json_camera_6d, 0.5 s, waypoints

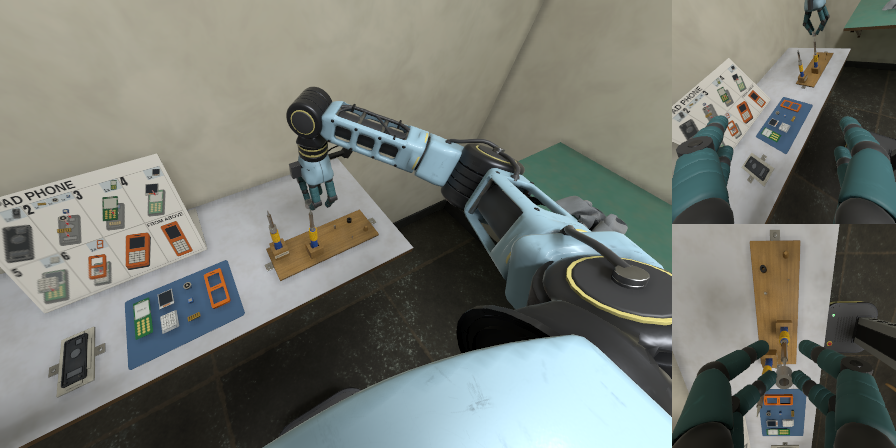R -47 -61 642, -1 61 79, 48 70 -54, 30, tips 19 -23 131, 19 23 131, -19 15 129, -19 -15 130. L -450 216 258, 28 -29 92, 83 55 -8, 112, tips 19 66 131, 19 -66 131, -19 -66 131, -19 66 131. Base. Head -28 52. Camera 703, 0 -61 -79
{"right": {"position": [-0.047, -0.061, 0.642], "rotation": [0.879, -0.373, 0.297, 0.477, 0.696, -0.537], "gripper": 0.030, "thumb": [0.019, -0.023, 0.131], "index": [0.019, 0.023, 0.131], "middle": [-0.019, 0.015, 0.129], "ring": [-0.019, -0.015, 0.130]}, "left": {"position": [-0.450, 0.216, 0.258], "rotation": [0.485, -0.782, -0.391, 0.829, 0.553, -0.078], "gripper": 0.112, "thumb": [0.019, 0.066, 0.131], "index": [0.019, -0.066, 0.131], "middle": [-0.019, -0.066, 0.131], "ring": [-0.019, 0.066, 0.131]}, "base": [0.000, 0.000, 0.000], "head": [-0.496, 0.912]}

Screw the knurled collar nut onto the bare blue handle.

{"right": {"position": [-0.044, -0.043, 0.666], "rotation": [0.871, -0.293, 0.395, 0.478, 0.695, -0.537], "gripper": 0.030, "thumb": [0.019, -0.023, 0.131], "index": [0.019, 0.023, 0.131], "middle": [-0.019, 0.002, 0.125], "ring": [-0.019, -0.002, 0.125]}, "left": {"position": [-0.450, 0.215, 0.259], "rotation": [0.486, -0.782, -0.391, 0.829, 0.554, -0.078], "gripper": 0.112, "thumb": [0.019, 0.066, 0.131], "index": [0.019, -0.066, 0.131], "middle": [-0.019, -0.066, 0.131], "ring": [-0.019, 0.066, 0.131]}, "base": [0.000, 0.000, 0.000], "head": [-0.496, 0.912]}
